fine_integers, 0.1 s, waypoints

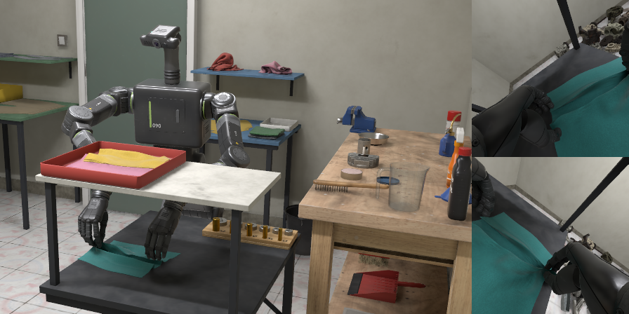R 666 -22 38, 3 9 -100, 100 -6 3, 0, tips 18 45 121, 22 58 126, 4 59 126, -13 52 121, -27 54 109. L 697 179 43, 1 -10 -100, -99 14 -2, 42, tips 15 -19 124, 21 -75 125, 4 -76 126, -13 -76 122, -28 -78 109. Base. Camera 2230 745 767, -95 -20 -25, -22 98 3
66554,-2202,3776,-22586,-21193,-1309,0,1797,4493,12112,2195,5841,12607,412,5873,12586,-1293,5176,12121,-2745,5371,10944,69680,17907,4317,20168,-23284,1185,4187,1492,-1858,12427,2111,-7536,12539,403,-7553,12550,-1258,-7592,12166,-2763,-7798,10933,0,0,0

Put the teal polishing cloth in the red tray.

66240,-2157,4964,-22539,-21232,-1335,0,1798,6294,11311,2016,4299,11938,414,4877,12186,-1293,5198,12120,-2741,5319,10944,69710,17908,4234,20169,-23286,1175,4152,1503,-1844,12428,2108,-7543,12537,409,-7494,12543,-1255,-7612,12170,-2753,-7827,10929,-63,83,-7
